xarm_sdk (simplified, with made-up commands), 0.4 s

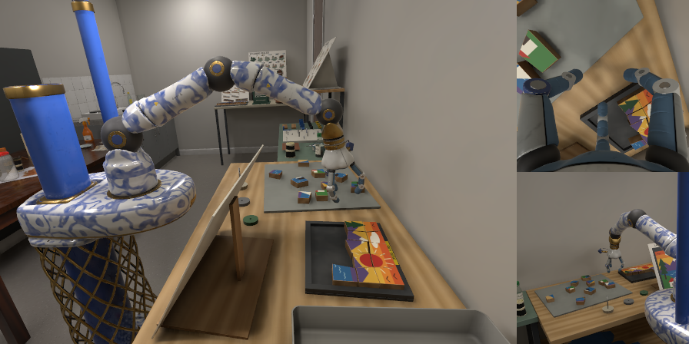R 707 28 78, 19 1 -98, 37 -93 6, 68, tips 0 -42 146, 37 21 146, -36 21 146. Base. Camera 525 -754 448, -9 93 -35, 100 7 -6
arm.set_servo_cartesian([707.1, 27.6, 78.1, 176.4, -10.7, 22.7])
arm.set_gripper_position(406)
arm.move_thumb(0.0, -41.5, 145.9)
arm.move_index(36.8, 21.1, 146.2)
arm.move_middle(-36.3, 20.8, 146.3)
base.move(0.0, 0.0, 0.0)

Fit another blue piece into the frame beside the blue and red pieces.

arm.set_servo_cartesian([698.3, 130.6, 79.9, 176.4, -5.6, 50.2])
arm.set_gripper_position(410)
arm.move_thumb(0.0, -41.8, 146.0)
arm.move_index(36.4, 21.2, 146.2)
arm.move_middle(-36.1, 21.1, 146.4)
